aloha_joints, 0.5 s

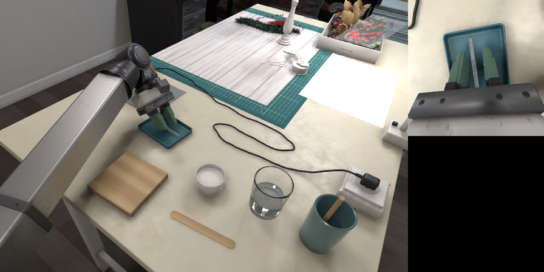R joints 70 98 297 298 141 112 104, 201 -1049 32, -64 5 -77, 8 100 0, 24. Camera -185 -630 518, 39 -62 -68, -81 -58 7
[1.227, 1.717, 0.297, 0.298, 2.461, 1.955, 1.807, 0.25]

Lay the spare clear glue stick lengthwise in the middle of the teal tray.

[1.205, 1.789, 0.299, 0.301, 2.429, 1.911, 1.629, 0.25]
